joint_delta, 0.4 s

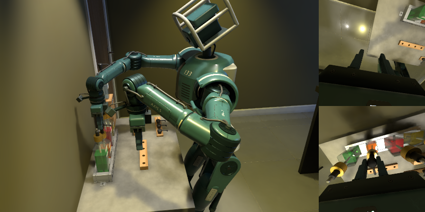R joints 96 4 -99 66 98 -84 62, 526 18 219, 1 0 -100, -3 -100 -1, 26. L joints 102 80 -79 122 105 -108 44, 337 345 332, 0 0 -100, 0 -100 0, 46. Torso joints 445. Base. Camera 307 1064 821, -5 -89 -45, -100 8 -3

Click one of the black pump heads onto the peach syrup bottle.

R486498494495493510497490 L499497499495499500498500 B500500500
